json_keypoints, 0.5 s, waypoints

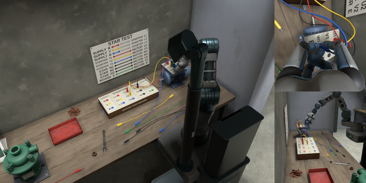R 615 -276 935, 53 11 -84, 55 -80 25, 0, tips 0 -18 159, 26 0 161, 0 -23 98, 6 0 141. Base. Camera -532 624 2006, 67 -32 -67, -49 -87 -7
{"arm": {"points": [551.0, -289.2, 1035.8, 609.3, -268.4, 932.5, 620.3, -284.4, 937.4], "thumb": [0.0, -17.9, 159.4], "index": [25.7, 0.0, 161.2], "middle": [0.0, -23.4, 97.9], "ring": [5.7, 0.0, 140.9]}, "base": [0.0, 0.0, 0.000]}

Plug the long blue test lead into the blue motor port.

{"arm": {"points": [526.0, -304.8, 1052.9, 589.0, -287.6, 951.7, 598.6, -304.4, 956.8], "thumb": [0.0, -11.2, 157.8], "index": [6.2, 0.0, 152.8], "middle": [0.0, -23.9, 97.9], "ring": [12.2, 0.0, 136.0]}}
